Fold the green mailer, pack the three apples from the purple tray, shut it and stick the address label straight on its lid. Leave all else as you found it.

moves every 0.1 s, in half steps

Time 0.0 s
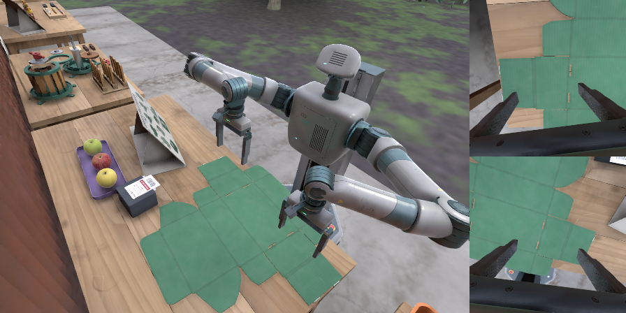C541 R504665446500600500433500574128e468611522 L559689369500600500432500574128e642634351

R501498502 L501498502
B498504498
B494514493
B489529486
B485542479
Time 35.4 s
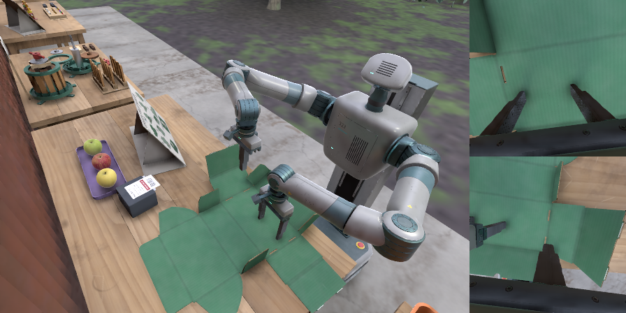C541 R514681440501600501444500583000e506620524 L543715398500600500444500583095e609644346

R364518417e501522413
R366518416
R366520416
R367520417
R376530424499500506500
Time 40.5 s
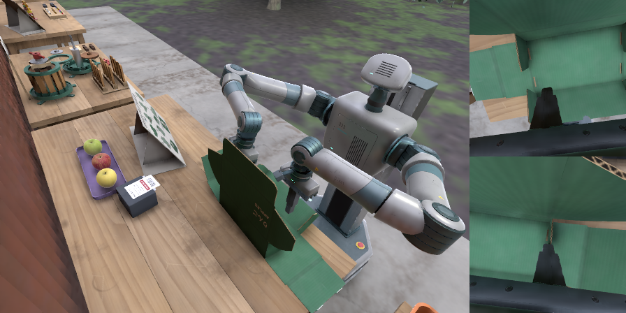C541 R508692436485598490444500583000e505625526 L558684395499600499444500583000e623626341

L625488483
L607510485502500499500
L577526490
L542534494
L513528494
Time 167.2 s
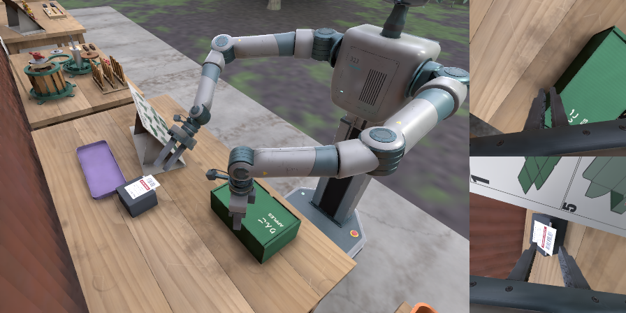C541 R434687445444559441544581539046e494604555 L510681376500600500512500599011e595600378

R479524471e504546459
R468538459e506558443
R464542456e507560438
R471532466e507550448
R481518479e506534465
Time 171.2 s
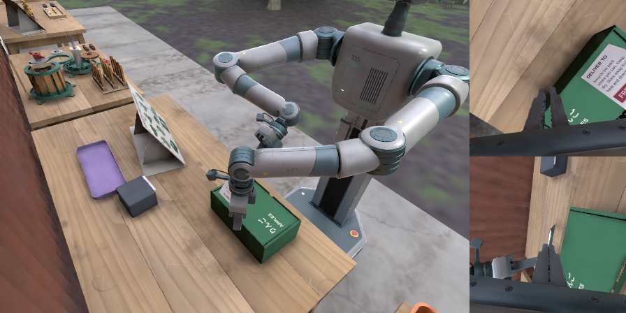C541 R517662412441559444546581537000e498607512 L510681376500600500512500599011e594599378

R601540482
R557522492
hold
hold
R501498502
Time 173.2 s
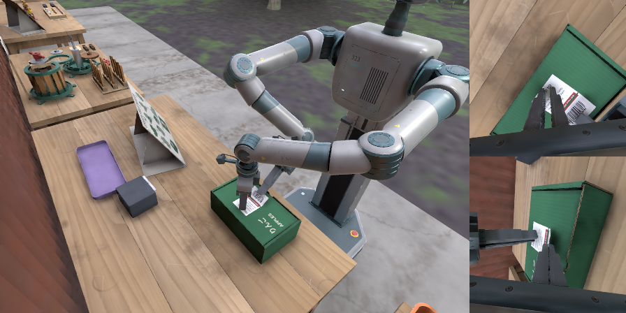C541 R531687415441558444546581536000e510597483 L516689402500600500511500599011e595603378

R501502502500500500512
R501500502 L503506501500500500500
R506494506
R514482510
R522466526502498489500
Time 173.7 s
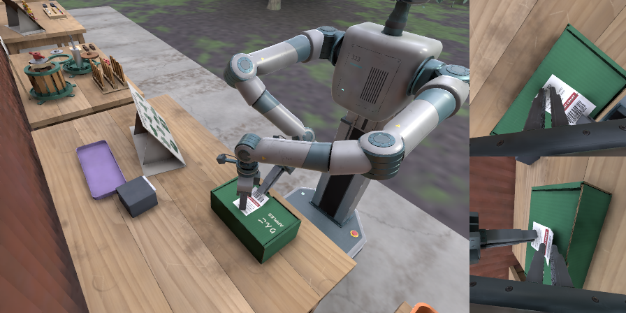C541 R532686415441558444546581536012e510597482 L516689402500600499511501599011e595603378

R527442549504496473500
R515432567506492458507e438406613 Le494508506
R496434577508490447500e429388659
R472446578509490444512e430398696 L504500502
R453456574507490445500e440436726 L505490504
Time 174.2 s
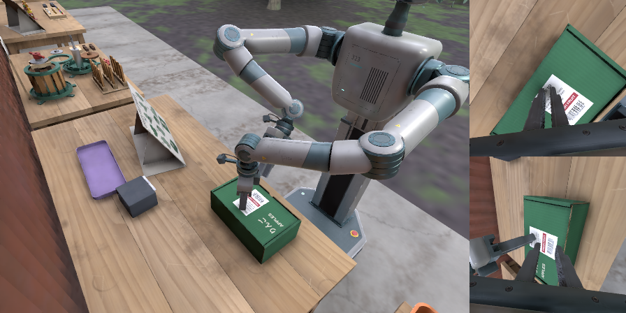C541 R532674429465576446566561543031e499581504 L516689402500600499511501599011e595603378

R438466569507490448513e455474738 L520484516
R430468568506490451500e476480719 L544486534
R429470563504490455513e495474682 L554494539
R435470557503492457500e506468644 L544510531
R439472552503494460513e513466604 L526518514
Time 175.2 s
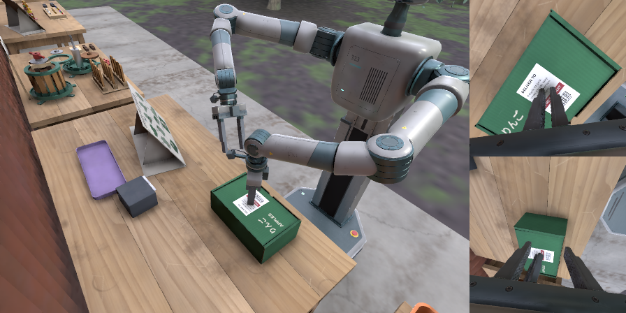C541 R507665451516585450583516554070e495576563 L523690408500600499511501599011e599602374

L540478529
L553488537
L547510531
L529526519
L514524510
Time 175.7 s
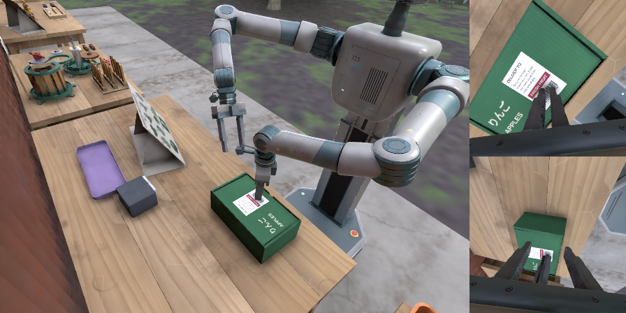C541 R507664451517585450583515554070e496577564 L530690414500600499511501599011e601602371

L510502501501502502503
L512464490503508505500
L525438469503518512516
L542424439506532524500e596460416
L559430418509546535514e639468395
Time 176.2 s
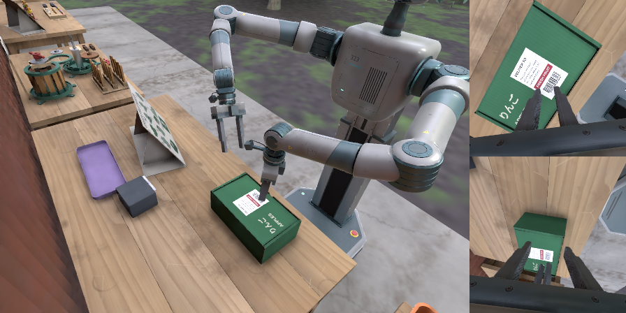C541 R507664451517585450583515554070e496577564 L534682408491600502523500597040e609599364

L570438402510554541500e667476390
L573442400510558544514
L573442400510558544500
L572440402510558544515
L574440401510558544500
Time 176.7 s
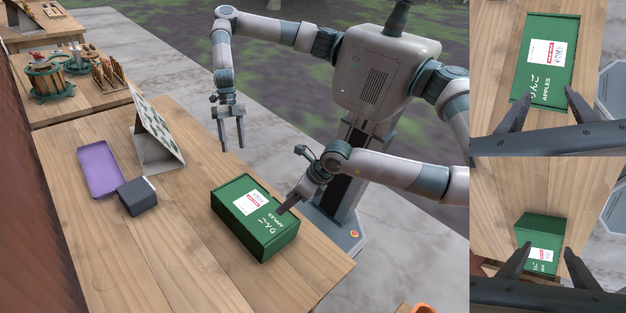C541 R507664451517585450583515554070e496577564 L549670388465592517559507581071e647596344

L567446413507552541500
L545464442504536528500
hold
hold
L500498500
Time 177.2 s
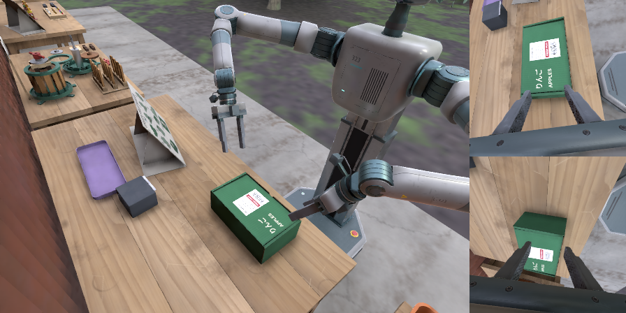C541 R507664451517585451583515554070e496577564 L556664378455585528572516568071e669598341

hold
hold
L503498501
R503498501
hold
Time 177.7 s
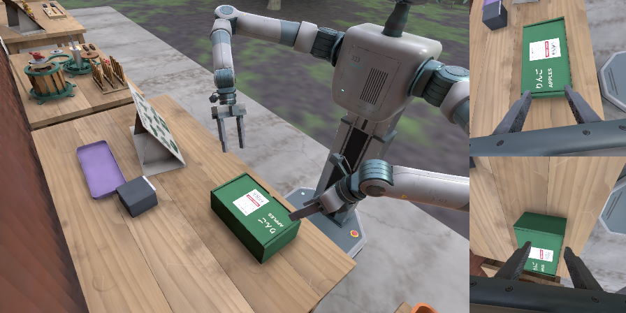C541 R507664451517585451583515554070e496577564 L556664378455585527572516568071e669598341

hold
hold
hold
hold
hold
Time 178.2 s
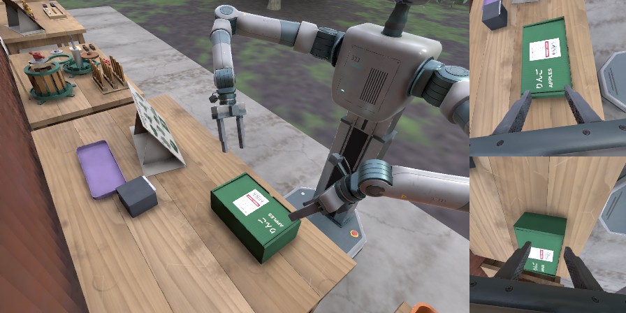C541 R507664451517585451583515554070e496577564 L556664378456585527572516568071e669598341

done
